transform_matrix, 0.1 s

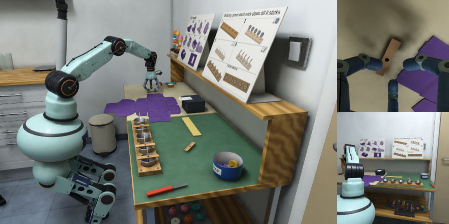R 470 451 23, 1 2 -100, -6 -100 -2, 38, tips 0 -27 133, 23 13 132, -23 14 132. Base. Camera 255 -1170 503, 19 91 -38, 98 -21 -1
matrix: 0.998 -0.060 0.009 0.470 -0.061 -0.998 0.022 0.451 0.007 -0.022 -1.000 0.023; gripper: 0.038; thumb: 0.000 -0.027 0.133; index: 0.023 0.013 0.132; middle: -0.023 0.014 0.132
base: 0.000 0.000 0.000

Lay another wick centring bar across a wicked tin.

matrix: 1.000 -0.026 0.002 0.473 -0.026 -1.000 0.016 0.455 0.001 -0.016 -1.000 0.022; thumb: 0.000 -0.026 0.132; index: 0.024 0.013 0.133; middle: -0.023 0.014 0.133
